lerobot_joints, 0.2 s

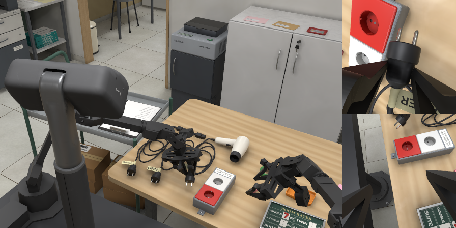R joints 26 -18 125 40 54 100, 307 -230 216, 10 63 -77, 99 -7 8, 66. L joints 53 28 83 3 45 55, 386 20 100, 21 -34 -92, -3 93 -36, 28. Camera -543 -362 1007, 75 38 -54, 46 -89 2
{"right_j1.pos": 26.5, "right_j2.pos": -17.5, "right_j3.pos": 125.2, "right_j4.pos": 39.7, "right_j5.pos": 53.9, "right_j6.pos": 99.9, "right_grip.pos": 100, "left_j1.pos": 53.2, "left_j2.pos": 28.2, "left_j3.pos": 83.1, "left_j4.pos": 3.4, "left_j5.pos": 45.2, "left_j6.pos": 55.4, "left_grip.pos": 43}

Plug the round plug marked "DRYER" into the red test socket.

{"right_j1.pos": 26.5, "right_j2.pos": -17.5, "right_j3.pos": 125.2, "right_j4.pos": 39.7, "right_j5.pos": 53.9, "right_j6.pos": 99.9, "right_grip.pos": 100, "left_j1.pos": 56.8, "left_j2.pos": 27.1, "left_j3.pos": 83.6, "left_j4.pos": -6.4, "left_j5.pos": 42.8, "left_j6.pos": 61.2, "left_grip.pos": 27}
